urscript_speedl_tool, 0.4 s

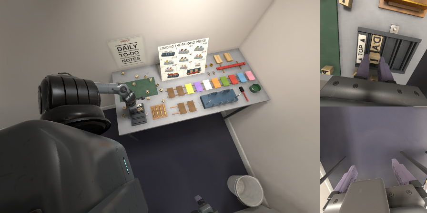R 219 783 -265, 0 100 0, 41 0 -91, 94. L -202 922 341, 0 100 0, 23 0 -97, 25. Base. Head 66 69. Camera 1783, 0 93 36, 100 0 0

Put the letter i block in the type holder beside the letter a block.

speedl(in_tool([0.000, 0.000, 0.000, 0.00, 0.00, 0.00]), a=5) # right
rq_move(0) # right
speedl(in_tool([0.001, 0.000, 0.032, -0.01, 0.02, 0.00]), a=5) # left
rq_move(218) # left
set_base([0.000, 0.000, 0.000])
set_head([0.00, 0.00])
